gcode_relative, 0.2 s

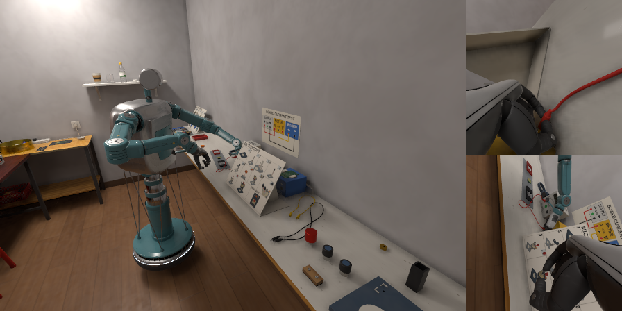R 477 -229 204, 33 -10 -94, 29 96 0, 8, tips 17 30 107, 18 63 108, 6 44 74. L 649 166 4, 42 8 -91, -16 99 1, 1, tips 18 -35 105, 19 -57 108, 7 -44 65. Base. Camera 847 -1283 698, -19 91 -36, 98 19 -4

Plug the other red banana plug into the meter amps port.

T1 G91 G1 X0.0 Y0.0 Z0.0 A0.0 B0.0 C0.0 S7.8
T2 G91 G1 X-4.6 Y-4.3 Z18.0 A-0.4 B0.0 C0.5 S0.0
T2 M100 (thumb) -0.2 3.0 2.0
T2 M100 (index) -0.2 -2.2 1.8
T2 M100 (middle) -0.3 -1.0 -0.8
